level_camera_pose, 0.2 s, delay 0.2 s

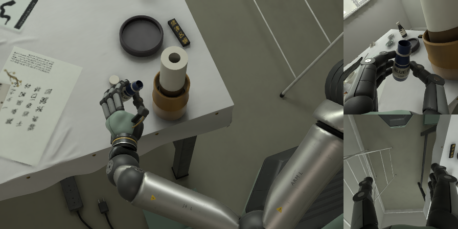R 431 1009 992, 0 100 0, -93 0 -36, 126, tips 0 -75 145, 23 74 147, 0 74 147, -23 74 147. L -56 1218 606, -1 23 97, 81 57 -13, 32, tips 0 28 145, 23 -17 146, 0 -22 146, -23 -25 147. Camera 2094, 4 91 41, 100 -5 0
R608752498500600500407500464126t500500500i500500500m500500500r500500500 L486804401499523597581557487032t500500500i500500500m500500500r500500500

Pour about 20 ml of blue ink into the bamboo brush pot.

L488809397500526596595532491017t500485496i500508497m500507498r500508498
